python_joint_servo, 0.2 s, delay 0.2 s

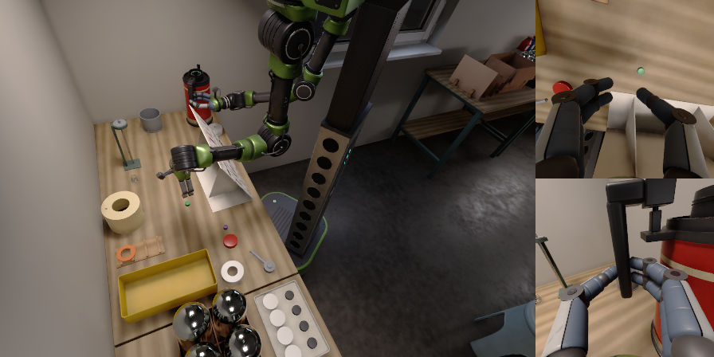R joints -18 4 67 107 -50 -25, 614 50 209, 91 41 0, 41 -91 -1, 12, tips 0 -16 144, 12 13 146, -12 13 146. L joints 63 -8 112 41 -102 98, 290 478 171, 0 0 -100, 88 -48 0, 32, tips 0 25 145, 12 -24 146, -12 -24 146. Torso joints 703. Base. Camera -265 960 1041, 27 -61 -74, -85 -51 11
right.servo_j([-0.308, 0.069, 1.178, 1.872, -0.865, -0.432])
right.gripper.move(0.012)
right.move_thumb(0.000, -0.016, 0.144)
right.move_index(0.012, 0.013, 0.146)
right.move_middle(-0.012, 0.013, 0.146)
left.servo_j([1.103, -0.143, 1.959, 0.713, -1.776, 1.704])
left.gripper.move(0.032)
left.move_thumb(0.000, 0.025, 0.145)
left.move_index(0.012, -0.024, 0.146)
left.move_middle(-0.012, -0.024, 0.146)
torso.move(0.703)
base.move(0.000, 0.000, 0.000)

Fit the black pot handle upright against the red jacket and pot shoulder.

right.servo_j([-0.307, 0.078, 1.152, 1.885, -0.871, -0.454])
right.gripper.move(0.000)
right.move_thumb(0.000, 0.009, 0.133)
right.move_index(0.012, -0.011, 0.133)
right.move_middle(-0.012, -0.011, 0.133)
